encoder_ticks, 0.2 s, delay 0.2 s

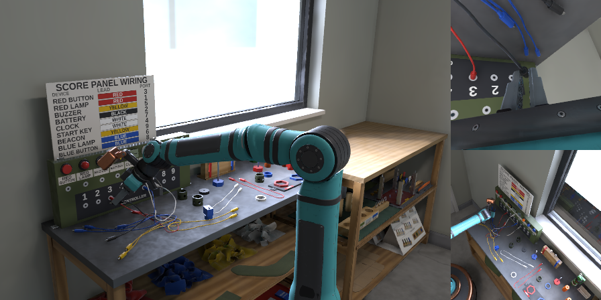R joints -17 -4 110 31 40 -47, 684 270 965, 47 49 -74, -72 69 1, 11. Camera -524 739 1508, 76 -58 -28, -61 -80 1
1852,1999,3298,2404,2501,1512,11

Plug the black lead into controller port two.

1804,1983,3361,2171,2271,1902,0
